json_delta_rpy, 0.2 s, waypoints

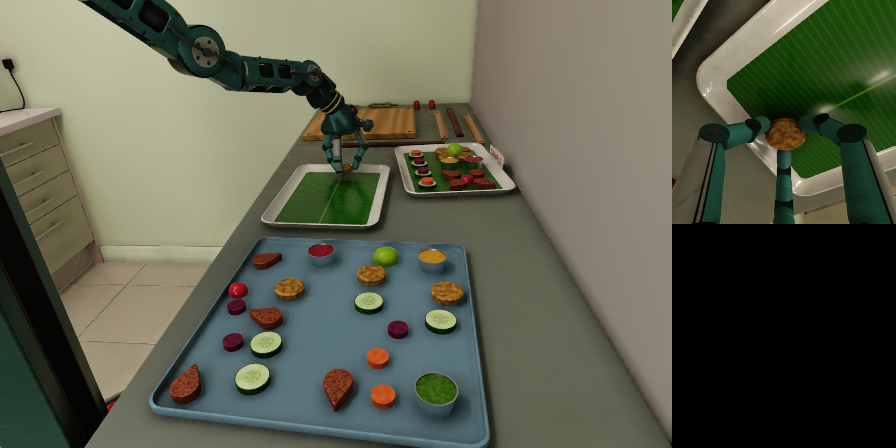R 626 190 33, 5 2 -100, -100 4 -5, 40, tips 0 -28 152, 25 15 152, -25 14 152. Base. Camera 287 -838 427, 25 85 -46, 95 -32 -6

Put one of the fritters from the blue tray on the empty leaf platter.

{"arm": {"position": {"x": 0.1, "y": 0.5, "z": -8.7}, "rotation": {"roll": 0.0, "pitch": -0.1, "yaw": 0.0}, "grip": 0.17, "thumb": {"thumb_x": 0.0, "thumb_y": 4.2, "thumb_z": -1.4}, "index": {"index_x": -6.5, "index_y": -3.6, "index_z": -2.2}, "middle": {"middle_x": 6.2, "middle_y": -3.4, "middle_z": -2.2}}}
